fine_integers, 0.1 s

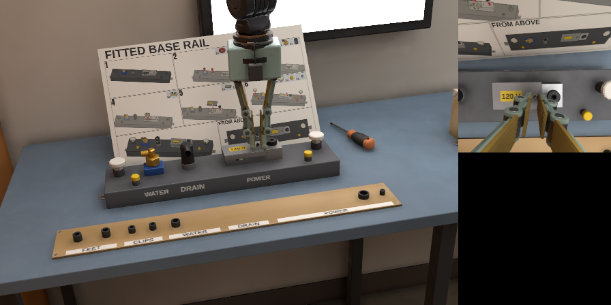R 366 -805 103, 0 0 -100, -99 15 0, 13. Base. Camera 604 395 677, -12 -89 -45, -98 17 -6
36587,-80519,10284,-20427,23864,-37,1336,0,0,0

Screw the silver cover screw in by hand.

36336,-80512,10256,-23461,20887,-43,42,-13,-1,0
